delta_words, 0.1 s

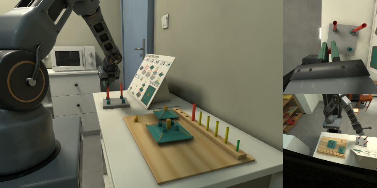R -179 190 894, -28 80 53, 88 -1 48, 11. Base. Camera 320, 0 27 96, 100 0 0

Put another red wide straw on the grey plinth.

R down 5 tipaway 0 close 11 B500500500
